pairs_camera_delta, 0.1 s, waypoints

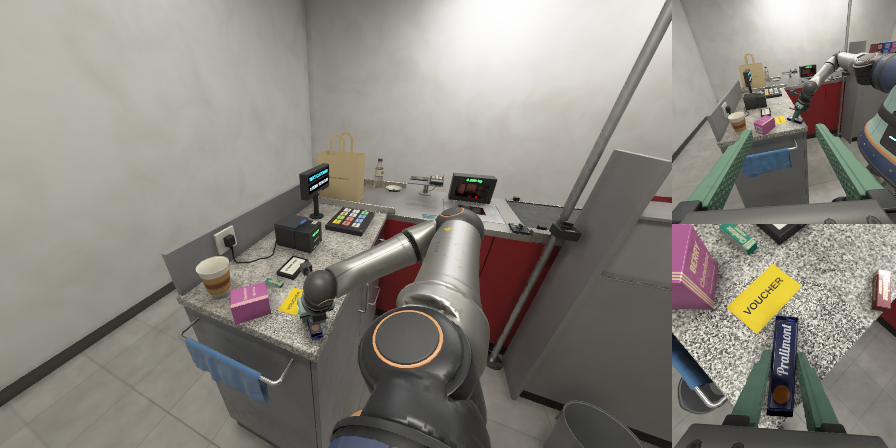R -67 257 620, -16 58 80, 95 -14 29, 30. L -392 206 74, 50 -23 83, 86 25 -45, 80. Camera 528, 0 -89 -45

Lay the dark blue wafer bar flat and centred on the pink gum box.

R: position x=-2 y=-12 z=-5 rotation rx=+0.5 ry=-0.5 rz=-0.2 grip=-3
